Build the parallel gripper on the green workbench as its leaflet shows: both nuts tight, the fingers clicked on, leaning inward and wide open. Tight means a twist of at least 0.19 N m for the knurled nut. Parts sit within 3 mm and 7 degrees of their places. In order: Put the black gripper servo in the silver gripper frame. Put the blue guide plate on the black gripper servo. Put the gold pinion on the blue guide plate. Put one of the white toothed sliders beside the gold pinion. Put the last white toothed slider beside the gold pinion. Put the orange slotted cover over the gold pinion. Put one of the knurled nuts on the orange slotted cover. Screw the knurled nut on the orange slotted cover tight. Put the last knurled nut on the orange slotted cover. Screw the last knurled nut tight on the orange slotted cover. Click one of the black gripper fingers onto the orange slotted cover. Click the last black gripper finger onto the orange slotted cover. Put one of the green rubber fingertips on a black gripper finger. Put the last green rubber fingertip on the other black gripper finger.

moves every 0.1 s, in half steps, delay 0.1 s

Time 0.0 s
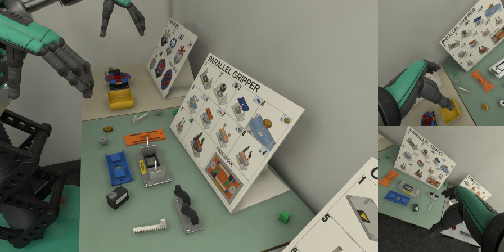C533 R439548353500600500597500523096t515488623i521606624m504606625r487607622l472604602e361556321 L447547459500600500403500477096t515512623i521394624m504394625r487393622l472396602e384525526

hold
B500498500
B501492501
B502484502
B503476503
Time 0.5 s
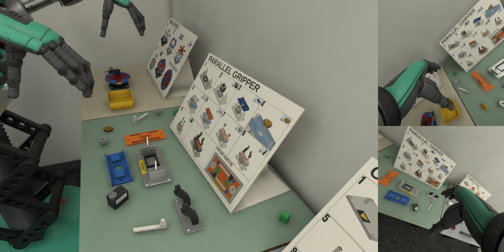C533 R440548353500600500597500523096t515488623i521606624m504606625r487607622l472604602e361556320 L447547458501600500403500477096t515512623i521394624m504394625r487393622l472396602e385525525

R503504492 B504468505
B505461506
B506455506
B507451506
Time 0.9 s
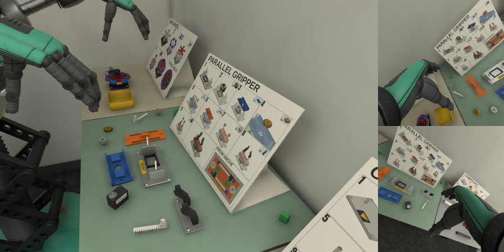C533 R447548339500600500597500525096t515488623i521606624m504606625r487607622l472604602e368556308 L452547445500600500403500476096t515512623i521394624m504394625r487393622l472396602e388525513

B507447507
B507443508
L499498498 B508441508
B508441508
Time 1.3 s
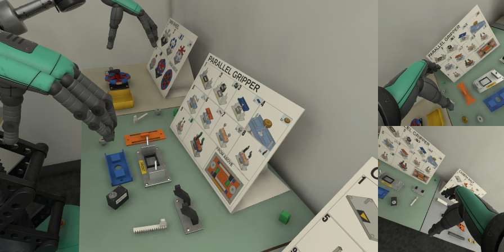C533 R458548320500600500596500527096t515488623i521606624m504606625r487607622l472604602e379556287 L461547425500600500404500473096t515512623i521394624m504394625r487393622l472396602e395525493

B507442508
B507444508
B507447507
B507450506
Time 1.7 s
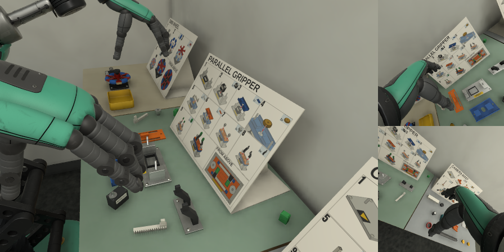C533 R469548301500600500596500529096t515488623i521606624m504606625r487607622l472604602e392556265 L469547407500600500404500471096t515512623i521394624m504394625r487393622l472396602e403525471

B506455506
B505462506
B504469504
B503476503
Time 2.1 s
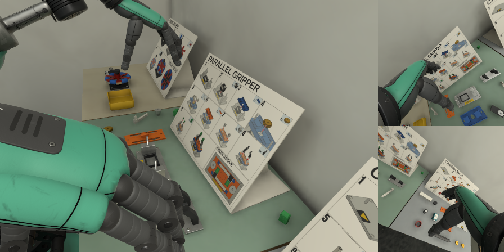C533 R480549284499600501595500531096t515488623i521606624m504606625r487607622l472604602e403556248 L478547390500600500405500469096t515512623i521394624m504394625r487393622l472396602e410525454

B502484502
B501492501
hold
hold
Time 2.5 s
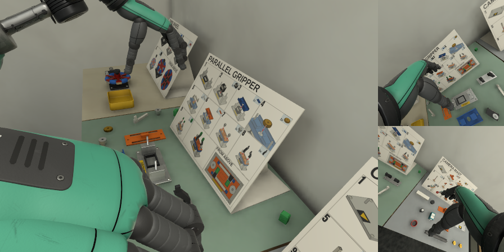C533 R482548279499600500595500531096t515488623i521606624m504606625r487607622l472604602e407556241 L481547385500600500405500469096t515512623i521394624m504394625r487393622l472396602e413525447

hold
hold
hold
hold
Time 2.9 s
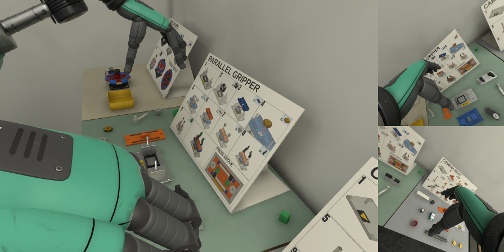C533 R482548280500600500595500531096t515488623i521606624m504606625r487607622l472604602e407556241 L480547386500600500405500469096t515512623i521394624m504394625r487393622l472396602e413525447

Li499500500m500510500r500504501
Li497500500m500534493r500524499l501512505
Li495500500m501555471r501558481l504543504
Li495500500m502548457r502559455l507562480
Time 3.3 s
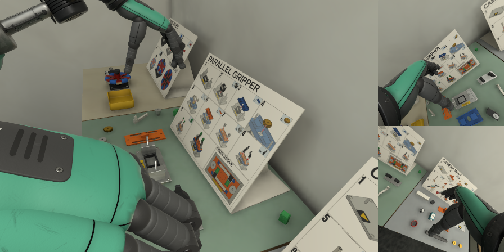C533 R482548280500600500595500531096t515488623i521606624m504606625r487607622l472604602e407556241 L480547386500600500405500469091t515512623i519394624m504419622r487411622l473404606e413525447

Lm502526462r502537451l505549456
Ll503521458
Lm500502493r501501489
Lm500500495l501500495
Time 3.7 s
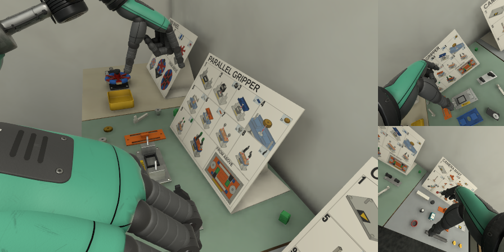C533 R482548280500600500595500531096t515488623i521606624m504606625r487607622l472604602e407556241 L480547386500600500405500469072t515512623i515395624m506457579r489461571l478462565e413525447

Lr501500498l501500498
Lr500500498l501500498
Lr500500498
Lr500500498l500500499
hold
Ll500499499
Lr500499499
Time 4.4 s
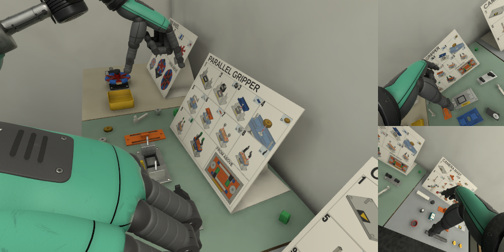C533 R482548280500600500595500531096t515488623i521606624m504606625r487607622l472604602e407556241 L480547386500600500405500469072t515512623i515395624m506456575r490460567l479461560e413525447

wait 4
R498510514500498500500t500504501i500496501m500496500r500496500l500497502 L492512493500504500500t500496501i500510502
R496524533500494500500t500510501i500490501m500490500r500490500l500493504 L486528485500508500500t500490502i500516502
R495544554500486500500t500510501i500488501m500488500r500488500l500491504 L477548480500516500500t500489501i500516501
R493560572500478500500t500512500i500488500m500488500r500488500l501491504 L471566476500524500500t500487500i500511500
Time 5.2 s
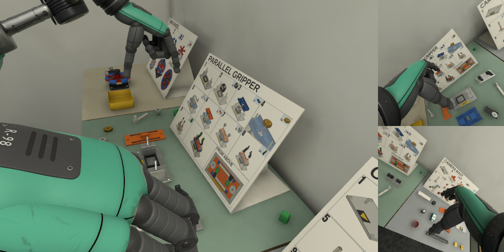C533 R482551283500600500594500533093t515493624i521600625m504602625r488602622l472601604e406557241 L479550384500600500404500472063t515508624i515404626m506456574r490460566l479461560e413526448

R491572582500472500500t500512500i500489500m500488500r500488500l501492503 L464578473500532500500t500490500i500511500
R491576587500470500500t500512500i500489500m500488500r500488500l500491502 L464582471500538500500t500489500i500512500e494542529
R491578587503468501500t500513500i500489500m500488500r500488500l500487501 L464582473500540500500t500488500i500504500e492540529
R492578584503466501500t500512500i500489500m500489500r500489500l500488500 L466580472498542501500t500490500i500505500
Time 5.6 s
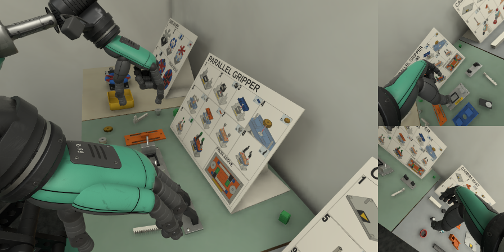C533 R480565300500600499586501551062t515508624i521585626m504586625r488586622l473589609e405560241 L472566378501600500400501494040t515493625i515420626m506456574r490460566l479461560e412535454

R491576582502468499500i500496500m500498500r500495500l500495500 L467578474498544501500t500499500i500505500
R491574578502472499500t500498500i500499500m500499500l500499500 L465582475500544500500t501488498i502519496m500500498r500500498l500500498
R493564568500478500500t500501500i500498500m500497500r500498500l500498500 L465582475500542500500t500498500i500501500m500500499r499500500l500500499
R494552556500484500500t501511498i500492499m500495499r500498500l500498500 L467582474498540501500t500497500i500499500e490542516
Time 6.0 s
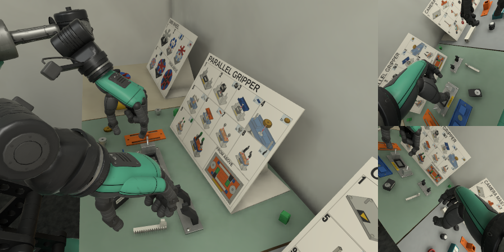C533 R479580316499600500574501568043t515519624i521576626m504578625r488576622l472579609e408557242 L465582373501600500403501523030t515486625i515426626m506456574r490460566l479461560e411545459

R495538540502490499500t500502500i500498500m500498500 L467580474498536501500t499502501i499491502m500500501r500500501l500500501e492538511
R497524526t500499500 L471576476497532499500e494538505
R498512514 L474566479499524498500
L479556484500516500500
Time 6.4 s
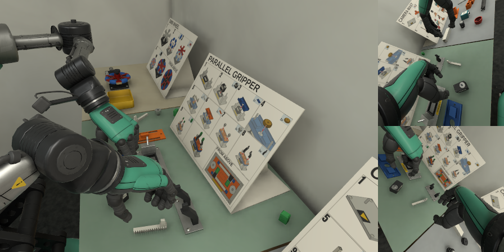C533 R477591327499600500566501575038t515521624i521573625m504575625r488575622l472577609e412553243 L457602367501600499415501552026t515482625i515426626m506456574r490460566l479461559e409554461

L486542489498510501500
Rm500499500 L493528495
L497514499500500500500
hold
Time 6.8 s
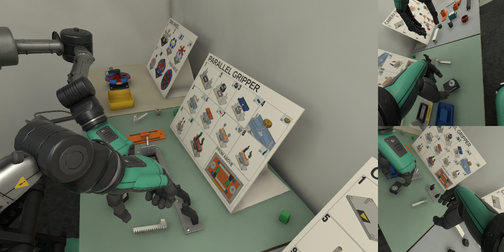C533 R477591328499600500566500575040t515519624i521574626m504575625r488575622l472577609e412553243 L454612364500600499419501559026t515482625i515425626m506456574r490460566l479461560e409560461

hold
hold
hold
L502512499
L503526496500498500500
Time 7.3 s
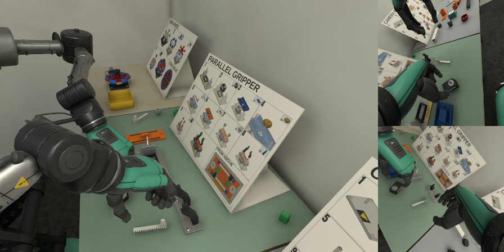C533 R477591328499600500566500575040t515519624i521574626m504574625r488575622l472577609e412553243 L454612364500600499419501559026t515482625i515425626m506456574r490460566l479461560e409560461

L503534496
L501536497
L499530498
L500520500
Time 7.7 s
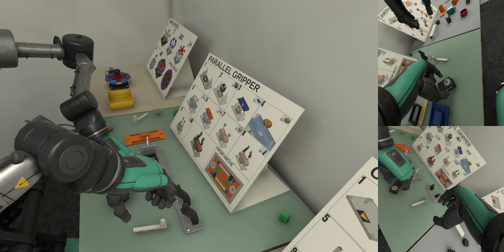C533 R477591328499600500566500575040t515519624i521574626m504574625r488575622l472577609e412553243 L455620363500600499419501558026t515482625i515425626m506456574r490460566l479461560e409564460

L500510500502500499500
hold
hold
hold
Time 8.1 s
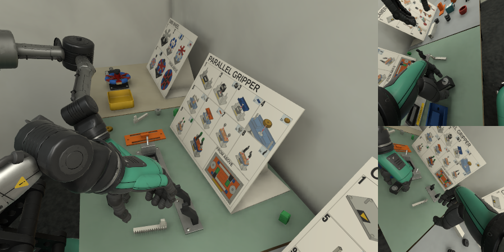C533 R477591328499600500566500575040t515519624i521574626m504574625r488575622l472577609e412553243 L455622363501600500419500558026t515482625i515425626m506456574r490460566l479461560e409565459

Lt500492500i500507500
hold
Lt500493499i500507499
Lt500494499i500507499
Lt500495500i500506500
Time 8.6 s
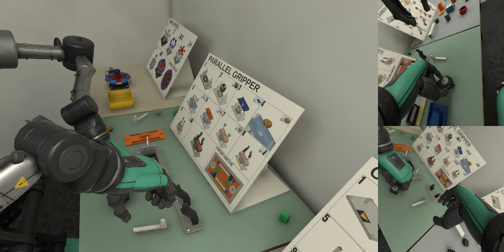C533 R477591328499600500566500575040t515519624i521574626m504574625r488575622l472577609e412553243 L455622363501600500419501558016t515475625i515432626m506456574r490460566l479461560e409565459

Lt500497499i500504499
Lt501489497i502511497m500500498r500500498l500500498
Lt502481494i503518494m500500497r500500497
L501492502500498500500t502479493i503519493m500500497r500500497l501500497
L503476505500494500500t502479494i503521493m500500497r500500497e502482504
L510464520500484500500m500500497r500500497l501499498
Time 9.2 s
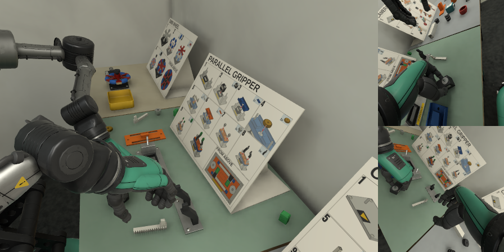C533 R477591328499600500566500575040t515519624i521574626m504574625r488575622l472577609e412553243 L455621363501600500419500558012t515472624i516434625m506456571r490460564l479461557e409565459

L518460542500470500500m500500497r500500497l500500498
L527464560500456500500t502479493m500500497r500500497l500500498
L532472566500446500500
L533480568500442500500m500500497r500499497l500499498e492490511
